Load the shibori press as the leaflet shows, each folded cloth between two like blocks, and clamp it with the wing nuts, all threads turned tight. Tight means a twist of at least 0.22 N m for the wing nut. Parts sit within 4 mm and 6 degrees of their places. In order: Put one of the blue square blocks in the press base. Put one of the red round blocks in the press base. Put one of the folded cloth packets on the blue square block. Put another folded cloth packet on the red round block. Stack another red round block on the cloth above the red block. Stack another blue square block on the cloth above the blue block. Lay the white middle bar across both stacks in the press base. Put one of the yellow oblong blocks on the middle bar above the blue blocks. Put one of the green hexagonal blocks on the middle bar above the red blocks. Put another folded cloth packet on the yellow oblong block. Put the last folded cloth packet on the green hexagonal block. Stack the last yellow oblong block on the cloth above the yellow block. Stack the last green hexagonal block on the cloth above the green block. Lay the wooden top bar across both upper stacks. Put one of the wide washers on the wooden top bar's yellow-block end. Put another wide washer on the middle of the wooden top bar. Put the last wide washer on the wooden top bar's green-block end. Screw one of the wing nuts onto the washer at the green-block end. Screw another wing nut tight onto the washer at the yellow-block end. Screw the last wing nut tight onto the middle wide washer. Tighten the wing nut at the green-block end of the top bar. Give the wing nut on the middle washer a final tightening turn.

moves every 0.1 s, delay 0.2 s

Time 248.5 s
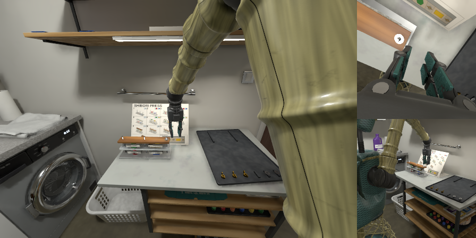C525 R504591397500600501598500519032e530468299

R563510481
R563510481500500499500
R563510481
R564510481
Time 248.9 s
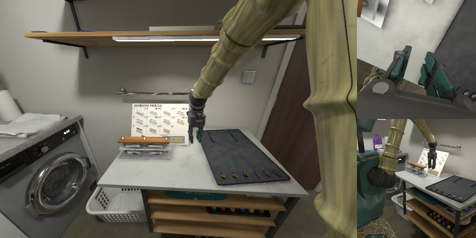C525 R531595389500600501598500519032e547464295

R565510481
R564510482
R564510481
R564510482
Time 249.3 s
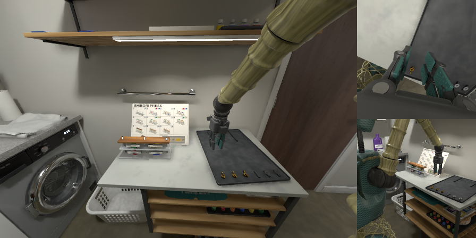C525 R559600381500600501598500519032e563462291

R564510481
R564510482
R564509482
R564510482
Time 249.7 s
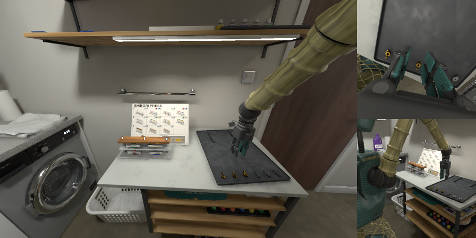C525 R586605373499600501598500519032e580463287

R561512482
R556515484
R541517489
R524517494
